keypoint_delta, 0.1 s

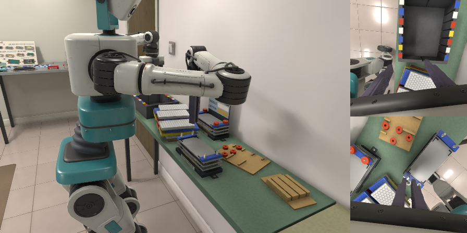R 85 361 873, 0 100 0, -56 0 -83, 14. L -117 323 1229, 0 100 0, 77 0 64, 91. Base. Camera 500, 1 37 93, 100 -2 0

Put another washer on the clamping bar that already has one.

R500506500498500496502500504 L500500500500500500500500500 B500500500
